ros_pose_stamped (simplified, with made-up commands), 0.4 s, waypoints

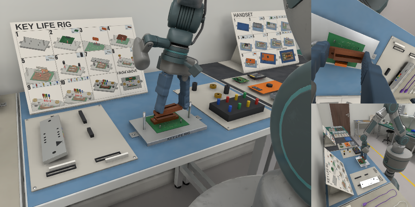R 487 106 78, -11 22 -97, -44 86 25, 73. Base. Camera -105 198 396, 88 -11 -45, -12 -99 2
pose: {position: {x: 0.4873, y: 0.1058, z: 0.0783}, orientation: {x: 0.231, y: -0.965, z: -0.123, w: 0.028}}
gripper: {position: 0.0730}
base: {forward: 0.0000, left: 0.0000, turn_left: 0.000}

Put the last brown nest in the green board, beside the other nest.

pose: {position: {x: 0.4851, y: 0.0989, z: 0.0465}, orientation: {x: 0.183, y: -0.975, z: -0.121, w: 0.021}}
gripper: {position: 0.0672}
base: {forward: 0.0000, left: -0.0001, turn_left: 0.000}
